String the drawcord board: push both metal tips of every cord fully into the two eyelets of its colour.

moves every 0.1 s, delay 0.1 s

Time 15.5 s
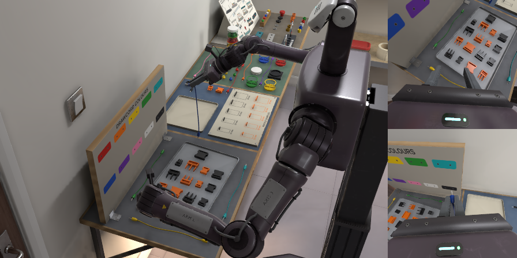C540 R502752626421561507509500600010e629733631 L469801512495576565600500508055e532741423

R496477470500497502500
R491488465
R488496460500498500500
R486499455
R485500450500498500500
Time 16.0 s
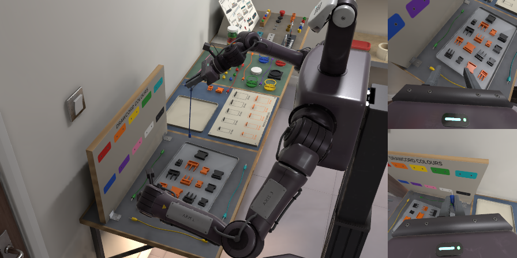C540 R496746606420560504506500600010e615737630 L469801512495576565600500508055e532741423

R484499446
R483499442500498500500
R482499441500498500500
R482499441500498500500
R482499441500498500500
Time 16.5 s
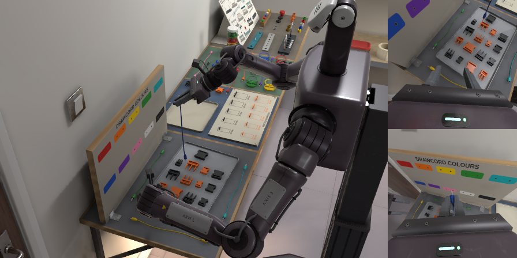C540 R485746575420560502502500600010e590745617 L469801511495576565600500508055e532741423

R483499442500498500500
R484499446499498500500
R486499451499498501500
R488499456500498501500
R489499461e476488485
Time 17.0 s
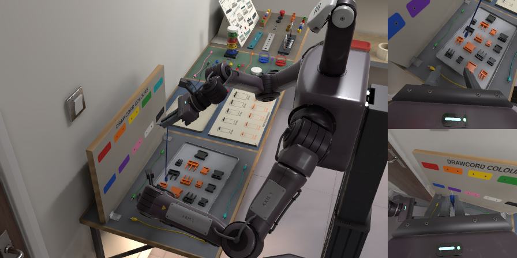C540 R475746546420560499499500600010e572745602 L469801511495576565600500508055e532741423

R490499466e478487486
R492498471499499500500e482489487
R494498476499498500500e485491489
R496499481
R497499486
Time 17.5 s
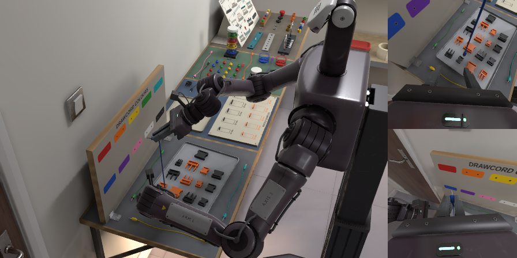C540 R469746530420560498497500600010e563741595 L469801511495576565600500508055e532741423

R498499491
R500498496
L502500501
L504503502500499500500
L508507504500497500500
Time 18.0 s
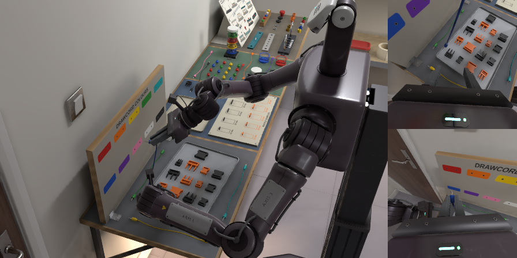C540 R468746528420560497497500600010e562740594 L469802512494576565600500509055e533742423

L512512506501494501500
L514516507501493501500
L513513506501494500500
L509508504500496500500
L505504503500498500500
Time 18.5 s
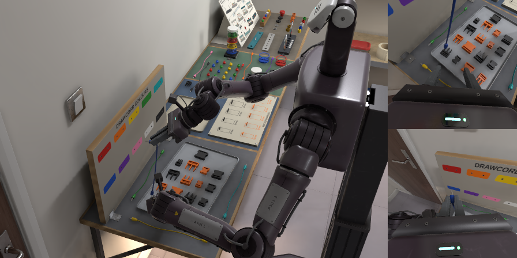C540 R469746528420560497497500600010e562740594 L475809514488575565598500519055e539745421

L502502502500499500500
hold
hold
L502499500
hold
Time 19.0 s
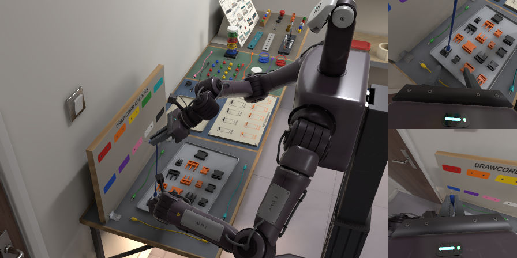C540 R468746528420560497497500600010e561740594 L475809515487575565598500520055e540746421

hold
hold
hold
R502499501 L502499501
hold
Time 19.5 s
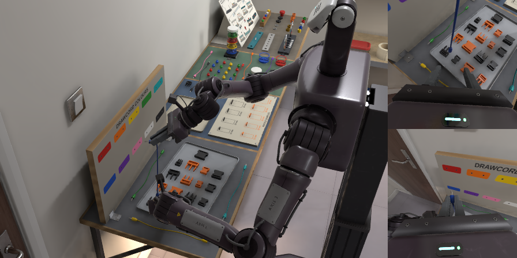C540 R468746528420560497497500600010e562740594 L475809515487575565598500520055e540746421

hold
L501499501
hold
hold
hold
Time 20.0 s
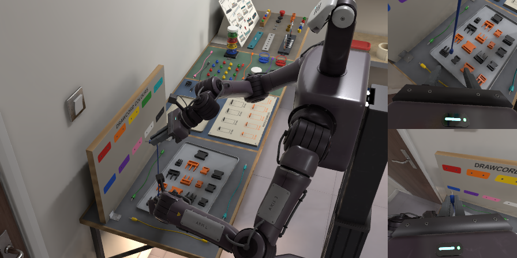C540 R468746528420560497497500600010e562740594 L475809515487575565598500520055e540746421

R502499501
hold
hold
hold
hold
